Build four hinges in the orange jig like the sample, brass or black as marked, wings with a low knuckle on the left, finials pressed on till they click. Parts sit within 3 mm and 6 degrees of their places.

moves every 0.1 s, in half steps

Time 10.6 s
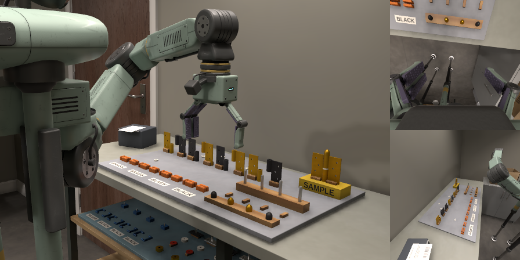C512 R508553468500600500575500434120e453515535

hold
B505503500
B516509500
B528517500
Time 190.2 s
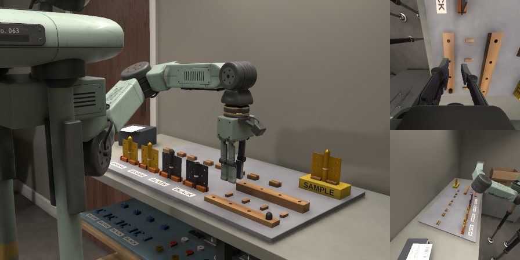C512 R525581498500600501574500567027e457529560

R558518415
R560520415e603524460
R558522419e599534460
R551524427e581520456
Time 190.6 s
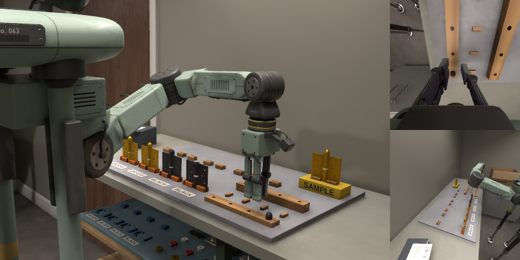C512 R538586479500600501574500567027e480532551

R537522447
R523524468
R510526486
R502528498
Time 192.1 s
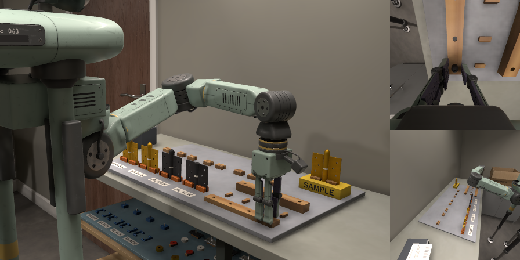C512 R542595473500600500574500568025e488535546

hold
hold
hold
hold
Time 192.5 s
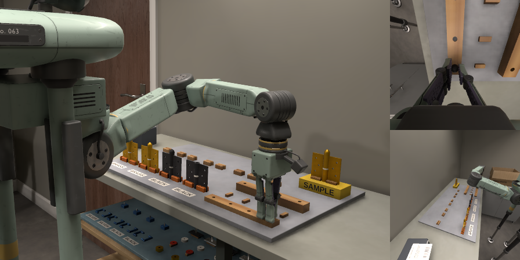C512 R542595473500600500574500568014e488535546

hold
hold
R500496500
R500478500
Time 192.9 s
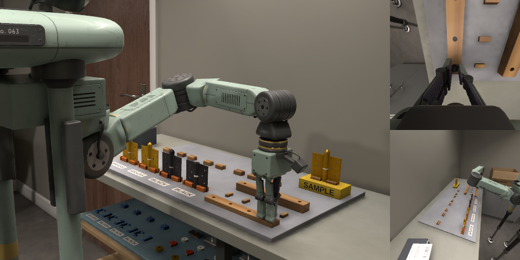C512 R542594473500600500574500568013e488535546

R500460502
R502458512
R505466526
R507472554
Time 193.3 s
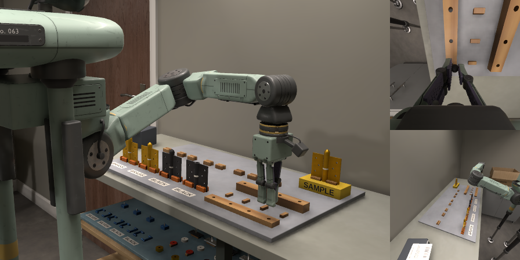C512 R543586478500600500574499568013e486532546

R507476576
R498480590
R488482594
R474482590
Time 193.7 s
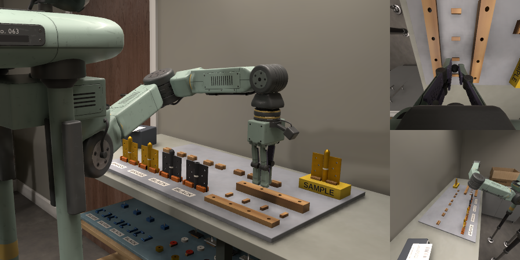C512 R541581497500600500574500568013e475533554

R462484589
R448486583
R438486577
R431484569
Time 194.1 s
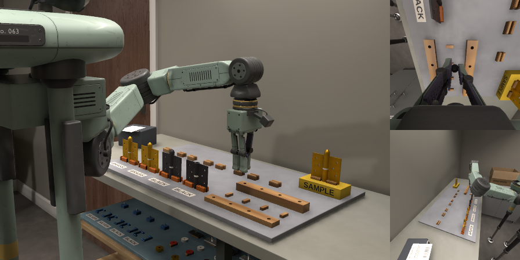C512 R529578515501600500574499568013e457534562

R427486561
R423490556e404498514
R417490552e394484504
R417490544e400494500
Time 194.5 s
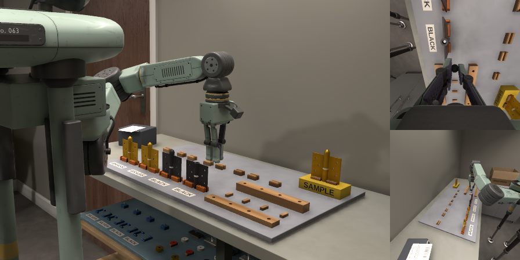C512 R512575527501600501574499568013e434534565

R427494537e418512500
R445500527e438512499
R466502515e458492491
R486506504e476478490
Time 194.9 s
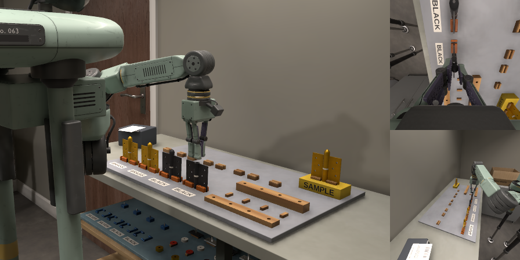C512 R501575532501600500574499568013e419535564

R498506500e488478492
R500504500e494490496
Re498498498
hold
hold
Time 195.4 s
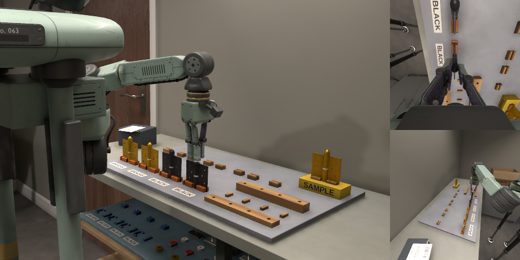C512 R501576532500600500574500568013e418532563

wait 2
R500502500
R498506500
R498508500
R500510500
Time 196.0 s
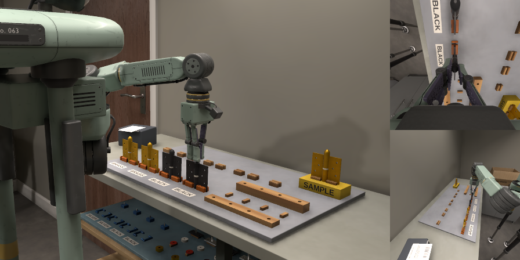C512 R501577532500600500574500568013e417532563

R500512500
R500510500
hold
R500502500500500500510
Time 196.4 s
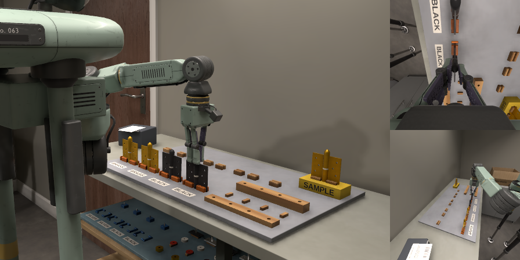C512 R501579532500600500574499568013e417533563

R500502500500502500506
hold
hold
hold
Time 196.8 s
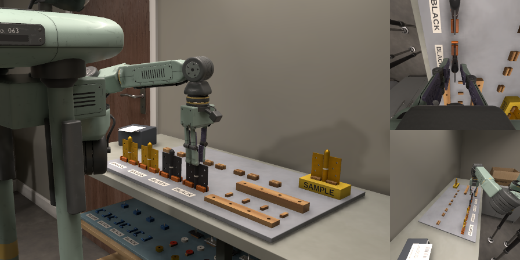C512 R501579532500600500574500567024e417533564

hold
hold
hold
R500480500
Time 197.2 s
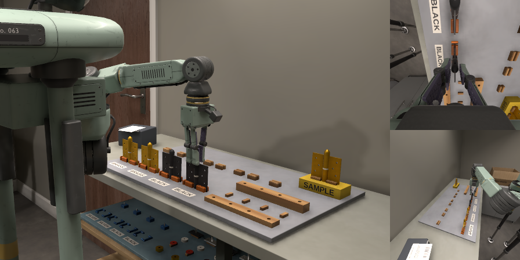C512 R501579532500600500574500567020e417533563

R500464500500498500480
R500474500
R500492500
hold
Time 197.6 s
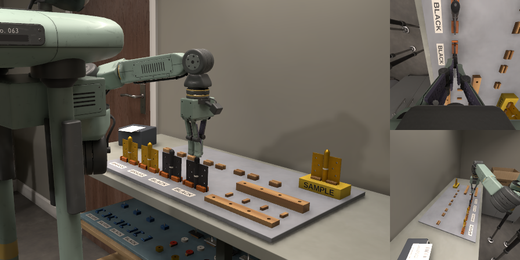C512 R501574532500600500574499568001e418531563

hold
hold
R500502500
R500508500
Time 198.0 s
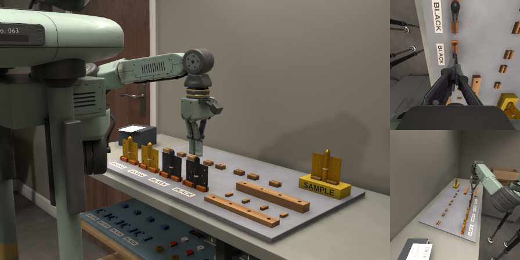C512 R501574532500600500574500568000e418531563

R500514500
R500516500
R500520500
R500526500
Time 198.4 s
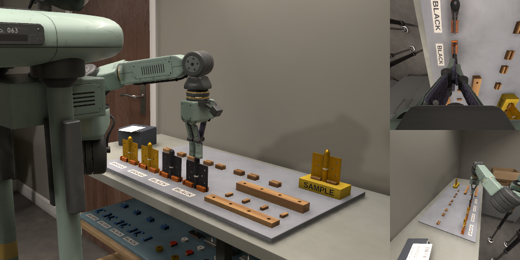C512 R501575532501600501574499568000e418532563

R500530500
R500530500
hold
hold
R498518500
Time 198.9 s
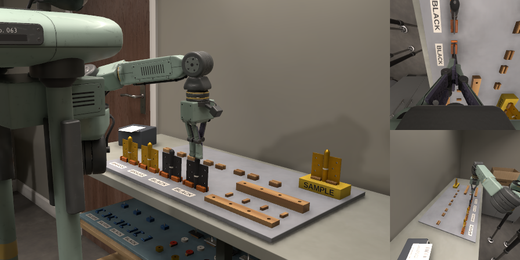C512 R501576532501600501573498568000e418532563

R498504500498502502540
R500484500498502502540
R500466502500500502540
R506452508500500500540
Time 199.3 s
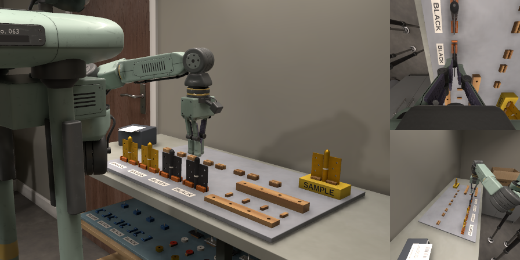C512 R501572532500600500574500567013e418530562

R514450518500500500540
R529448541500500500540
R541450555500500500540
R547454561500500500540
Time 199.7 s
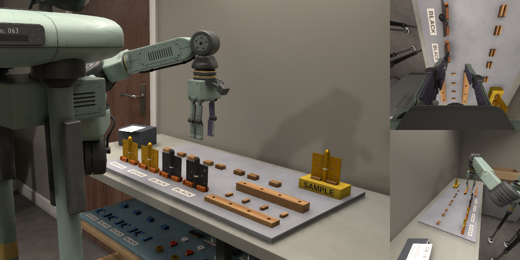C512 R507560540500600500574500567049e423526562

R545456559500500500540
R533460547502500500540
R519470526502500500540
R508484512502500500540
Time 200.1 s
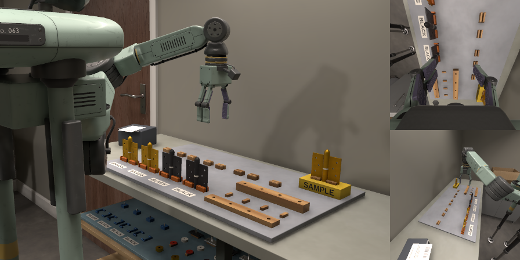C512 R514552550500600500574500567084e430523561

R502496504502500500536
R500500500
hold
hold
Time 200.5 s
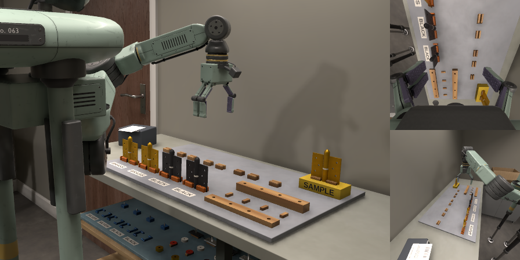C512 R514551550500600500574500567119e431523561

hold
hold
hold
hold
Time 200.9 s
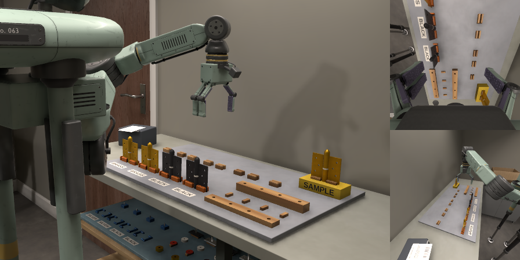C512 R514551550500600500574500567120e431523561

hold
hold
hold
hold
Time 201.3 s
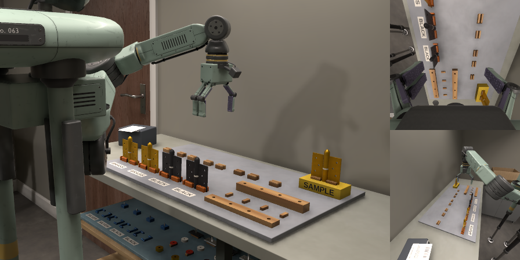C512 R514551550500600500574500567120e431523561

done
